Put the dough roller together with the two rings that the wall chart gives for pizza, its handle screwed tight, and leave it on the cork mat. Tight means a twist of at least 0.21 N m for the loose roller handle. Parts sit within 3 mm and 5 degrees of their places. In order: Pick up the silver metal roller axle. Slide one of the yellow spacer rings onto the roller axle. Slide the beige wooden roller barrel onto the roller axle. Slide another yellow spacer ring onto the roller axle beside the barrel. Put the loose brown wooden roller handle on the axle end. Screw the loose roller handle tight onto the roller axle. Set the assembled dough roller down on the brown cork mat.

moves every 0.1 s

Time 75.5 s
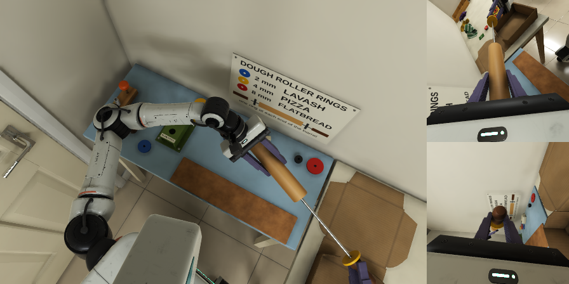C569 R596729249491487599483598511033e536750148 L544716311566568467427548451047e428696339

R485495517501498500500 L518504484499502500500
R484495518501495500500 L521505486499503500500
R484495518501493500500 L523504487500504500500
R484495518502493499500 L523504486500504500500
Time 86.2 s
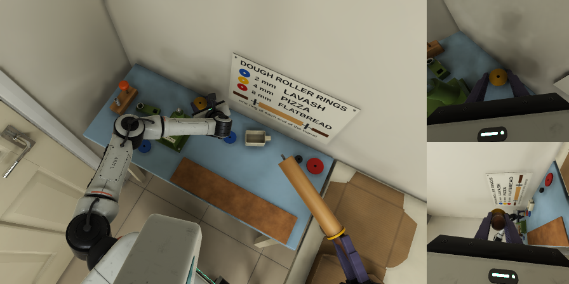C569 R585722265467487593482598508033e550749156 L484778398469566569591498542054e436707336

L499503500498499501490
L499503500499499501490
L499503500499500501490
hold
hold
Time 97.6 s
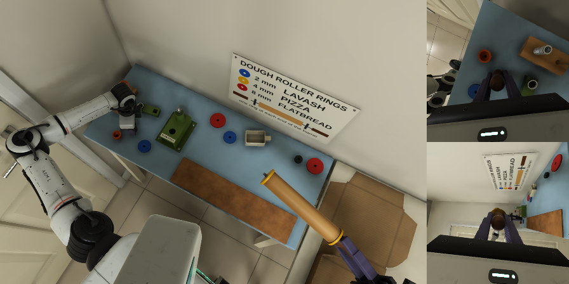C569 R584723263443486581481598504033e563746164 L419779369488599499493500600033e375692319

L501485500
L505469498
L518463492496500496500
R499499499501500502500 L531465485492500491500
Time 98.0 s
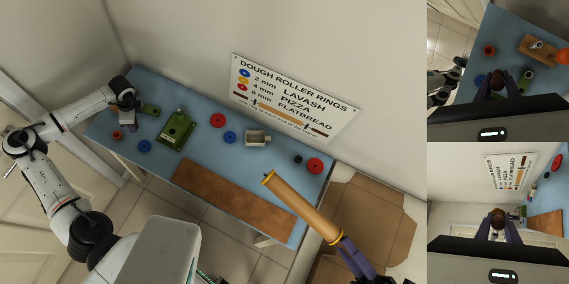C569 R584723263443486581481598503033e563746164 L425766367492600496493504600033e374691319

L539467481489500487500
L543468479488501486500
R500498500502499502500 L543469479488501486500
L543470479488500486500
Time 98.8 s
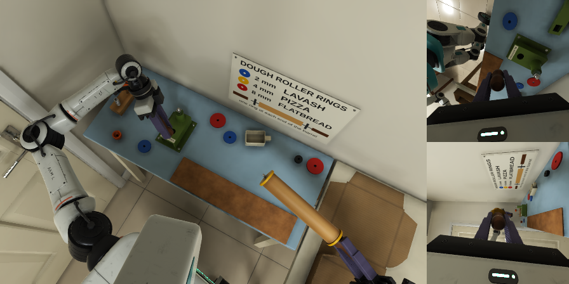C569 R584723262443485581479598503033e563746164 L460741349531588463503538593033e383693325

R499498499501499502500 L542471477488500485500e511502507
L542470477489500485500
R499499499 L541471477489500485500
R499499499502500502500 L541472476489500485500
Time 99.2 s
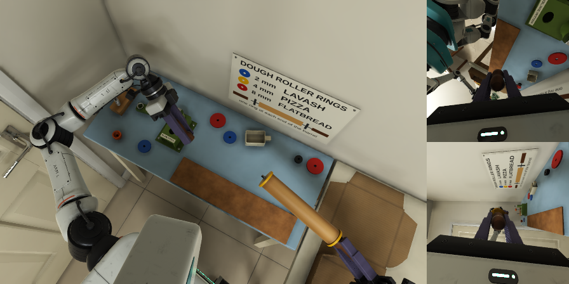C569 R584723262442485580479598503033e563745164 L481726337550569447515553583033e388695328

L541472476489500485500
R500498499502499502500 L541473476489500485500
L541473475489500484500
R499499500501500502500 L542474474489500485500
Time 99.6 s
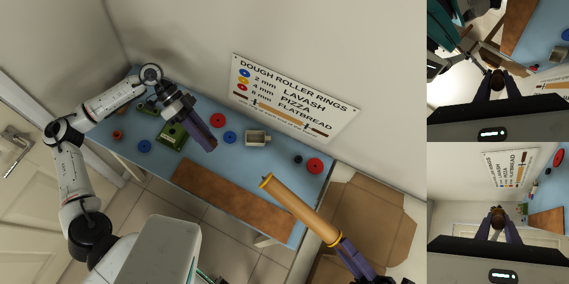C569 R584723262441484579478598503033e563745164 L500714326563546437528562573033e393700330

R499499499501500502500 L542477473490500487500
L541481474492500488500
L531489479494500492500
R499498500 L519497486497499496500
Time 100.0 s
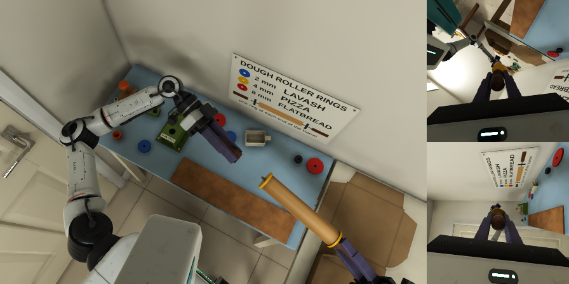C569 R584723261441484579478597503033e563745164 L515707316568529433538565566033e402706332

L509500493
hold
hold
hold
hold
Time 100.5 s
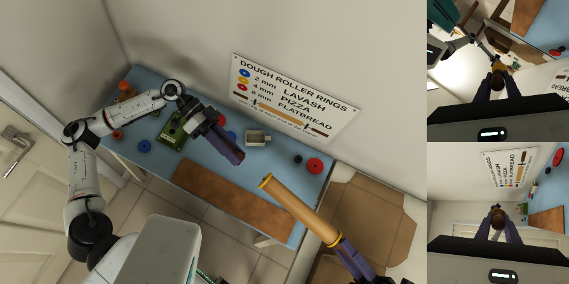C569 R583723261441484579478597503033e563745164 L517707314569528433538565566033e402706332

L508502494500501500500
L516504487
L520505484
L520505485500500499500
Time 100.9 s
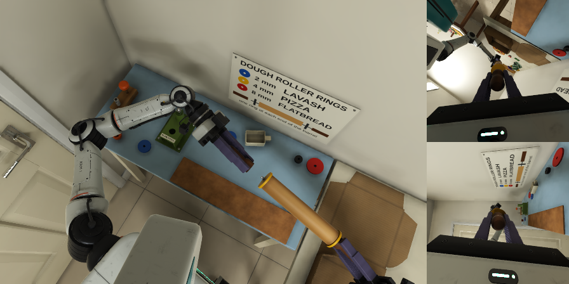C569 R583723261441484579478597503033e563745164 L524709309568528432539565566033e407708333

L517504486
L513504488499500500500
L510502491
L509502493
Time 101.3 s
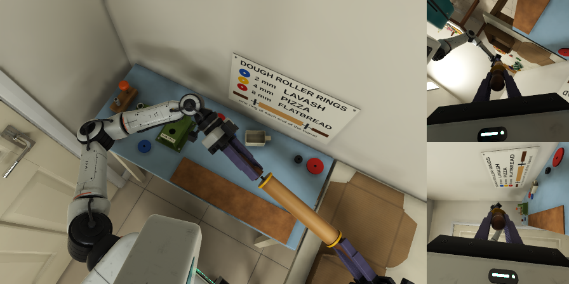C569 R583723261441484579478597503033e563745164 L530710304568527432539565565033e412710334

L508502494
L506501495
L503500497
hold
L500500499
hold
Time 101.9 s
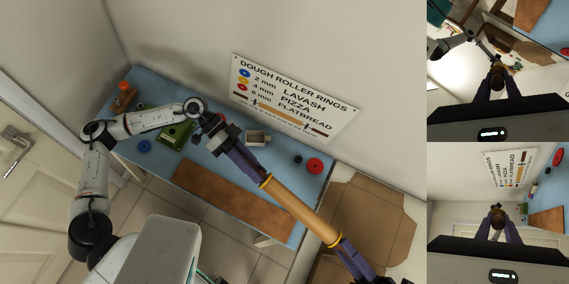C569 R583723261441484579478597503033e563745164 L532711303568527432539565565033e414710334

L500500499502501499500
L500500499509503493500
L500500499518505485500
L500501499528507477500
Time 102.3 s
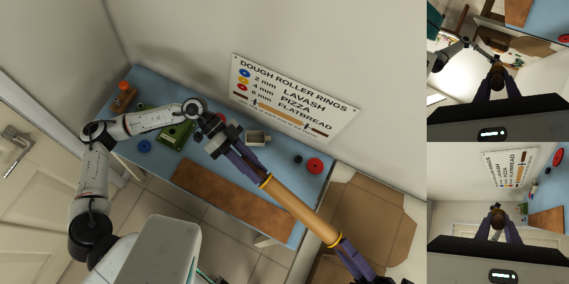C569 R583723261441484579478597503033e563745164 L532711303570529434551544574033e414711334

L500501499536509470500
L500500499539510467500
L500500499540510467500
R499498501501500502500 L500500500539510468500
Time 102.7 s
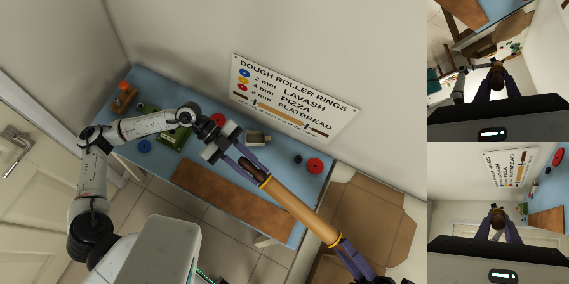C569 R583723261441484579478597503033e563745164 L532711303576530442565468569033e410715331

L500500500539510468500
L501500499540510467500
L501500499540510467500
L500500499539510468500e500523487
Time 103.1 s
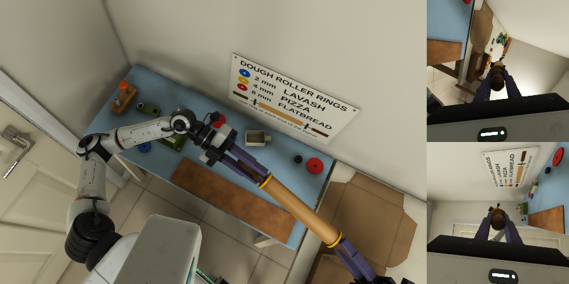C569 R583723261441484579477597503033e563745164 L532711303582523447539411522033e408722327

L500500499539510468500
L501500499540510468500
L501500499540510468500
L500501499540510468500
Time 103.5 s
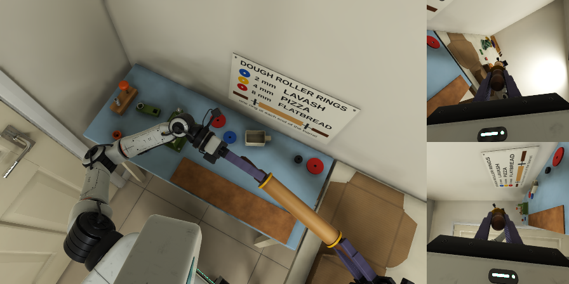C569 R583723261441484579477597503033e563746164 L532711303583513446490408462033e409732321

L500501499540510468500
L501500499540510468500
L501500499540510468500
L500501499540510468500
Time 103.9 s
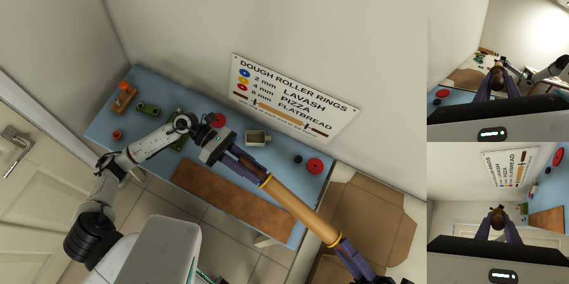C569 R583723261441484579477597503033e563746164 L532711303580506440446462425033e416739316

L500501499540510468500
L501500499540510468500
L501500498540510468500e523504497
L500500498540510468500
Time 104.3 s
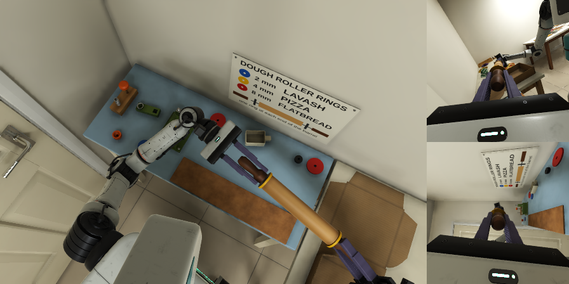C569 R583723261441484580477597503033e563746164 L532711303574506433435530430033e425742314

L500500499540510467500
L500500499540510467500
L500500499539510468500
L500500498539510468500
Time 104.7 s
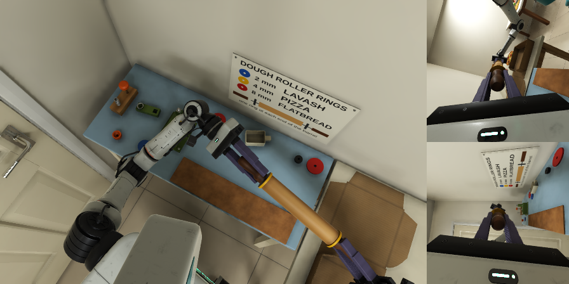C569 R583723261441484580477597503033e563746164 L532711303568513428465592484033e432741315

L500500499537509470500
L498499501523506482500
L496499502508503494500
L496499502
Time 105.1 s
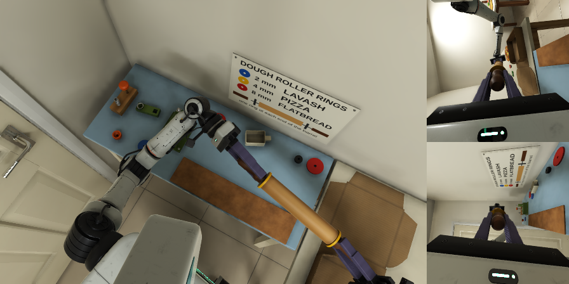C569 R583723262441484579477597503033e563746164 L531711303567518428487598513033e434740316

R501499499
L498499502
hold
L498500501500500501513
L499500501
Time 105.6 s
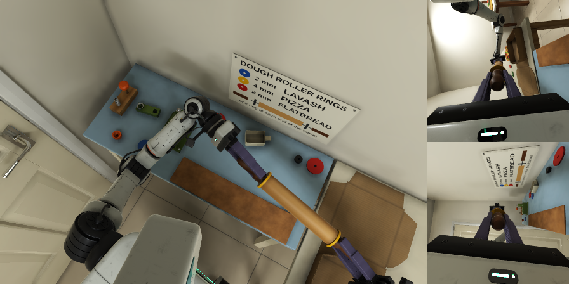C569 R583723262441484579477597503033e563746164 L531711303567518428487598513033e434740316

L499500500
hold
L499500501497499503500
L500499501483495514500
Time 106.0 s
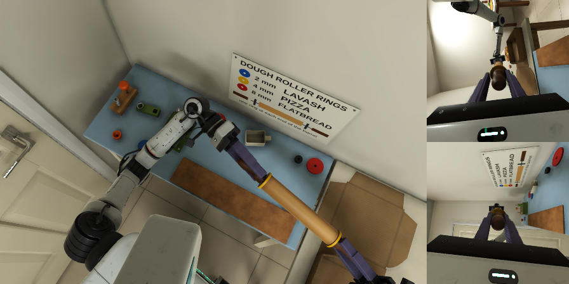C569 R583723261441485579478597502033e563745164 L531711303567518428485598511046e434740316

L501500500468491527500e493504496
L501500500462490532500
L501500501461489533500
L500501501461489534500
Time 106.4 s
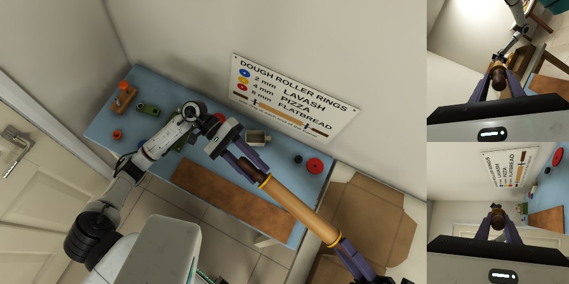C569 R583723261441485579478597502033e563745164 L532711303571511430447573458046e429741315

L500500500461489534500
L500500500461490533500
L500501500461490533500
L500501500461490534500e486495505
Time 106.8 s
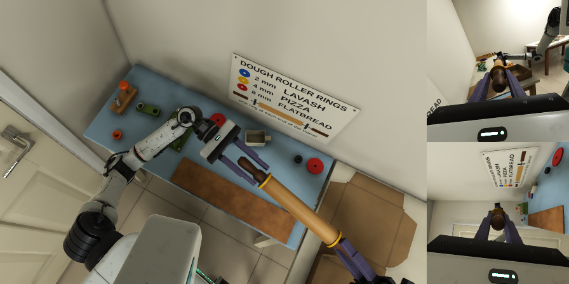C569 R583723261441485579478597502033e563745164 L532711304575510435434513426046e421740316

R500498500502500502500 L499500500461491534500
L499500500461491534500
L500500500461491534500
L500500500461491533500
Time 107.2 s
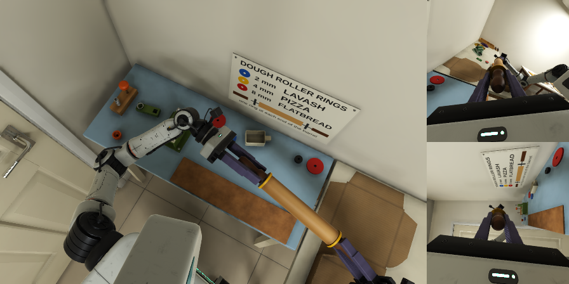C569 R583723262441484579478597503033e563746164 L532711303578514439459438433046e416735320

L499500499461492533500
L499500499461492533500
L500500500460491534500
L500500500460491533500e497487508
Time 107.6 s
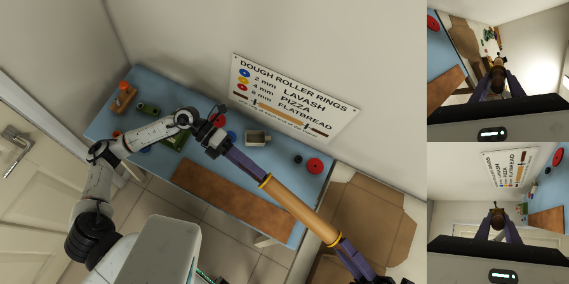C569 R583723262441484579478597503033e563746164 L532711303578518440516402490046e412728325

L499500500460492533500
L499500500460492532500
L500499500460491532500
L500499500459491532500
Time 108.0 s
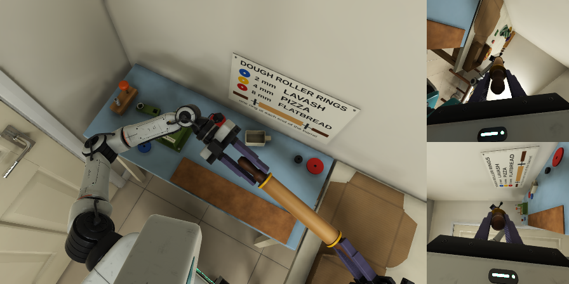C569 R583723262441484579478597503033e563745164 L531711303576519438557434549046e411722328

L500499500459491532500
L499500499460491532500
L499500499461491532500
L499500500461491533500
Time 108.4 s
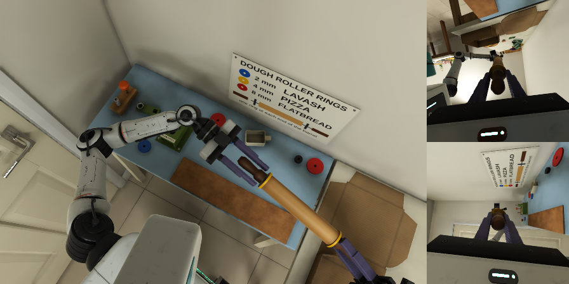C569 R583723262441484579478597503033e563745164 L531711303575518437563507577046e409717330

L500500500463491531500
L500500500477494519500
hold
hold
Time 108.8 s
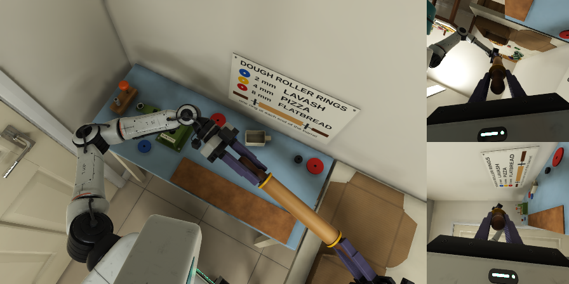C569 R583723262441484579478597503033e563745164 L531711303575518437547551572046e408713332

hold
L501500498500500499500
L502500497499500499460
L501500498499500499460
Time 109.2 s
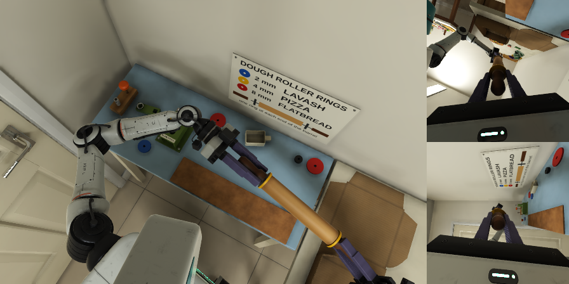C569 R583723262441484579478597503033e563745164 L532711302576517437548551571046e408713332

L500500500500500500460
hold
L500500500503501497466
L500500500518504485500e503510496
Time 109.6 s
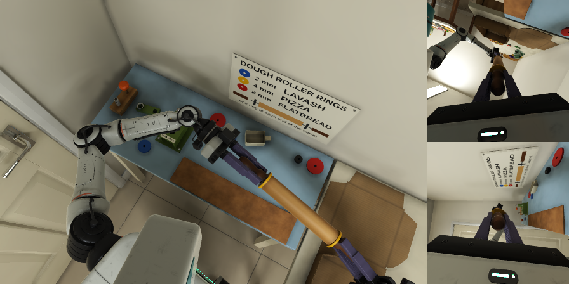C569 R583723262441484579478597503033e563746164 L532712303575517437551545573033e408714331

L499499500533508473500
L499500500540509468500
L500500500541509466500
L500500500540510466500
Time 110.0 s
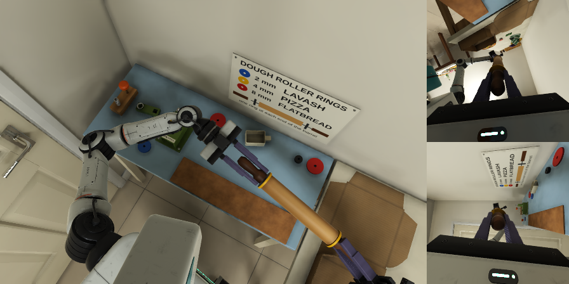C569 R583723262441484579478597503033e563745164 L532711303575517437565468569033e410720329

L500500500540510466500
L499500499541509466500
L499499499541509466500
L500499500540510466500
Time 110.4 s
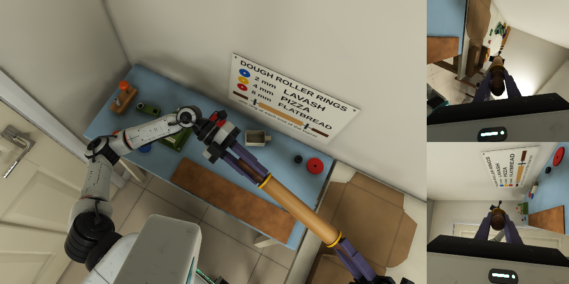C569 R583723262441484579477597503033e563745164 L532711303576517437538410521033e413726326

L500500500540510467500
L500500500541509466500e509515492
L499500499541510466500
L500499500540510466500
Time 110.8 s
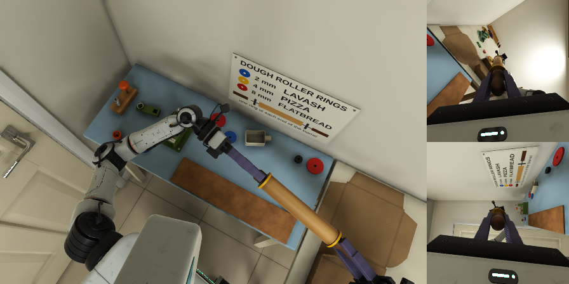C569 R583723262441484579477597503033e563746164 L532711303575517437486410459033e417732323

L500499500540510466500
L499500500541509466500
L499500499541509466500
L500499500540510466500
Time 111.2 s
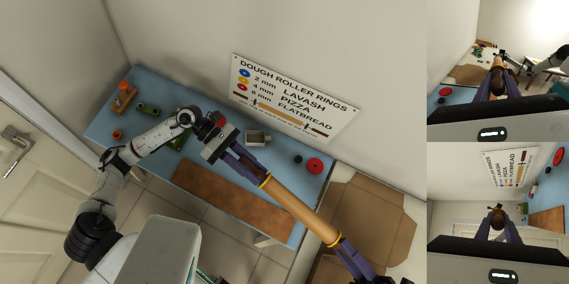C569 R583723262441484579477597503033e563746164 L532711303576517437444469424033e420736320

L500499500540510467500
L499500500540510466500
L499500499541510466500e510509491
L499499500541510466500
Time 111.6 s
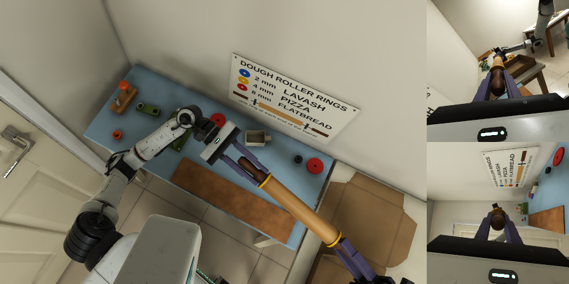C569 R583723262441484579477597503033e563746164 L532711303576517437438547438033e424740316

L499500500541510467500
L499500500541510467500
L499500500541510466500
L500500500541510466500
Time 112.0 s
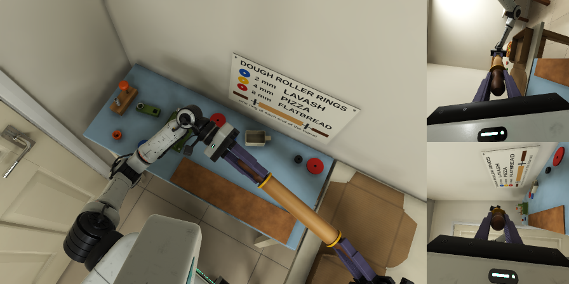C569 R583723262441484579477597503033e563746164 L532711303576517437472596492033e427742314

L500500500538509469500
L499499500523506481500
L499500500508502494500
hold
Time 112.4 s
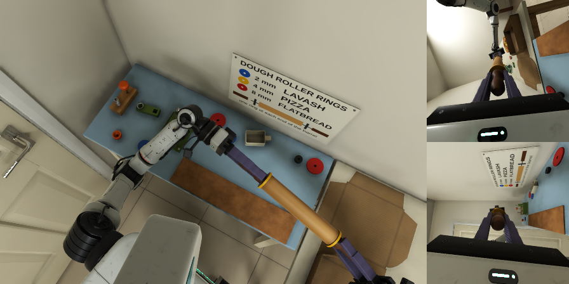C569 R583723262441484579477597503033e563746164 L532711303576517437496598521033e429743313

hold
L500500500500500500513
L500500499497500503500
L500500499483496515500e500499501
L500500499468492527500
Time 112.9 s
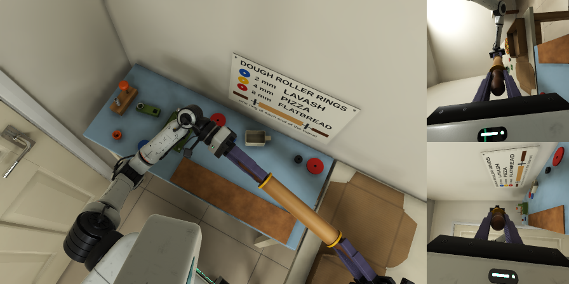C569 R583723261441484579477597503033e563745164 L532711302576517437480598503037e429743313

L499500500461491533500
L499499500459491534500
L500499500459491533500
L500500500460491533500
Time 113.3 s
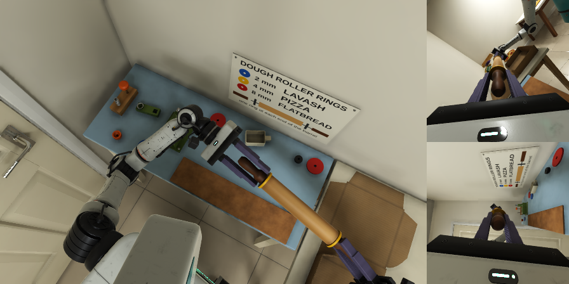C569 R583723262441484579478597502033e563745164 L532711302575517437444567451046e425740315

L500500500460491533500e494495505
L499500500460490533500
L500500500460490533500
L500500500460491534500
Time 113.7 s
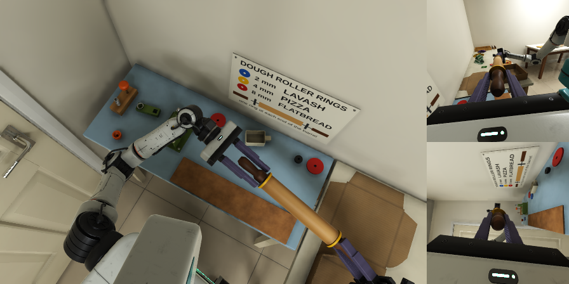C569 R583723261441484579478597503033e563745164 L532712302576518437439483422046e422738318

L500499500459491533500
L499499500459490533500
L499500500460491533500e493493505
L500500500460491533500
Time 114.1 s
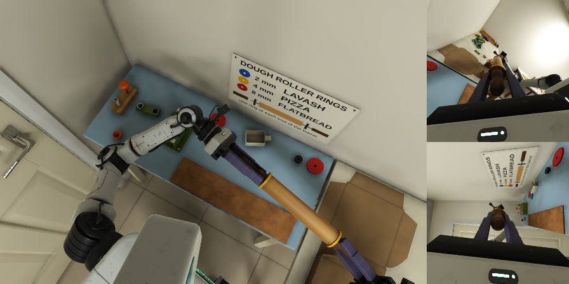C569 R583723261441484579478597503033e563745164 L532711302575517436476417449046e419734321

L500500500460491534500
L499499499460491533500
L499500500460490533500
L500500500460490534500
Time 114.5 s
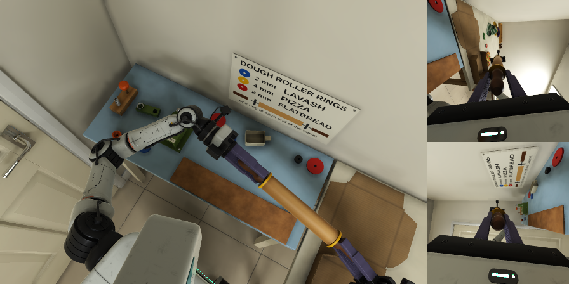C569 R583723262441484579478597503033e563745164 L532711302575517437529405509046e415729324

L500500500460491534500
L500500500459491533500
L499500500460490533500e494490505
L499500500460491533500
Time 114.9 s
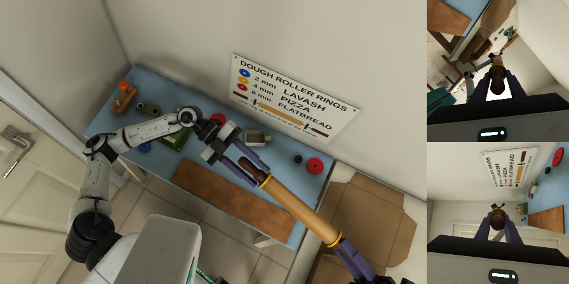C569 R583723262441484579478597503033e563745164 L532711302575517437563453562046e412723327

L500499500460491533500
L500500500460491534500
L499500500460491534500
L499500500462491531500
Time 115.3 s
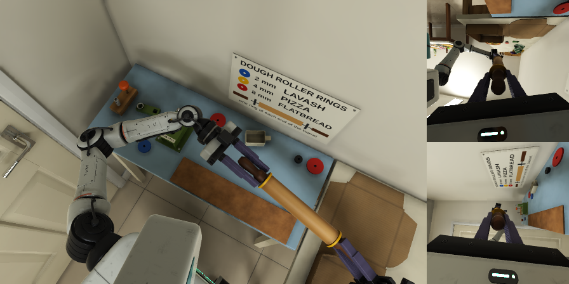C569 R583723262441484579478597503033e563745164 L532712302575518437560522577046e410717330

L500499500477494519500
hold
hold
hold
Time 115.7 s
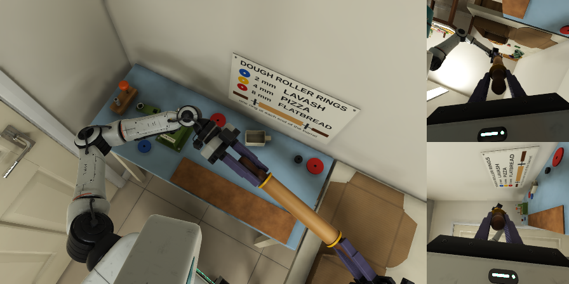C569 R583723262441484579478597503033e563745164 L532711303576518437550547573046e409715331

L500502499499501499500
L500502500499501499460
L500501500500500500460
L500500500500500500460
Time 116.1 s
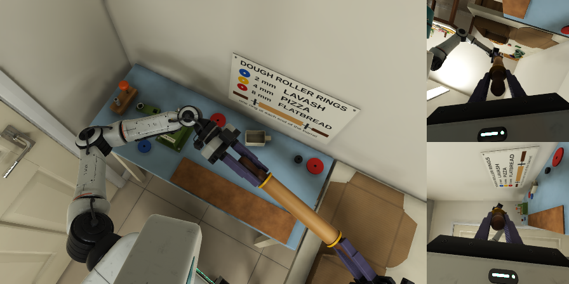C569 R583723262441484579478597502033e563745164 L532712302575517436551547572046e409715331

hold
L499500500503501497500
L499500500518504485490
L500500500533507473490
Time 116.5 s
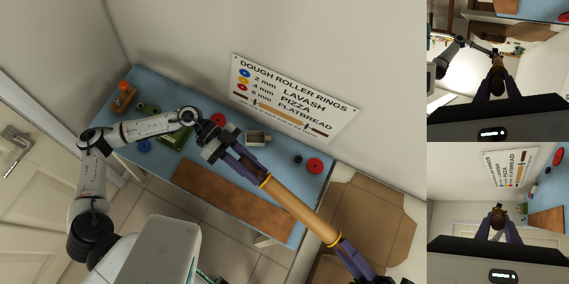C569 R583723262441484579478597503033e563745164 L532712303575517436560524577033e409717330

L500500500539508467490
L500500500540509466500
L500499500540509466500e507516493
L500500500540509466500
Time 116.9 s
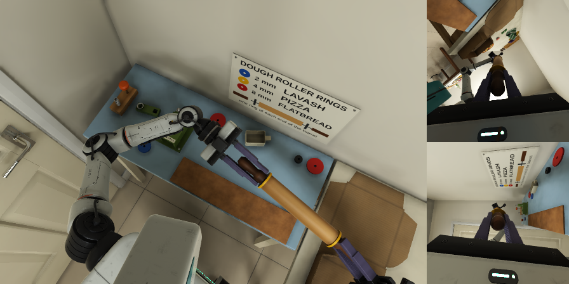C569 R583723262441484579478597503033e563746164 L532712303575517436561447558033e412723328

L499500500540509466500
L499499500540509466500
L500499499540509466500
L500500499540509466500
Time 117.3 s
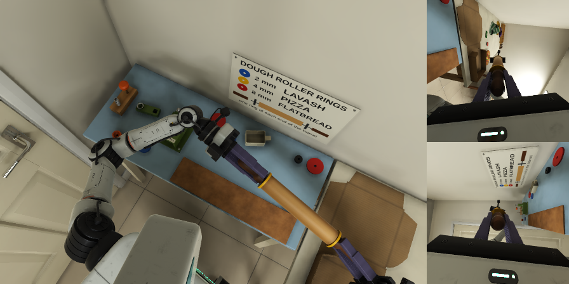C569 R583723262441484579478597503033e563746164 L532712303575517436524403503033e415729325

L499500500540509466500
L499499500540509466500e510514491
L500499500540510466500
L500500500540510466500
